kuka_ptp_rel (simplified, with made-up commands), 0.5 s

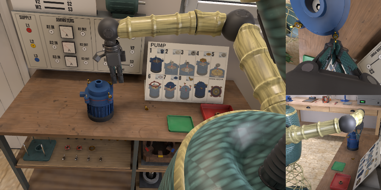R joints 108 22 76 95 106 90 -2, 734 25 165, -4 -13 -99, 95 -31 0, 4. Torso joints 556. Base. Camera -17 257 693, 71 -35 -62, -38 -92 7

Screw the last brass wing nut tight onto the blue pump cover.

PTP_REL {A1 0.11, A2 -0.10, A3 -0.08, A4 0.12, A5 -0.35, A6 -0.07, A7 -0.02}
GRIP(26.0)
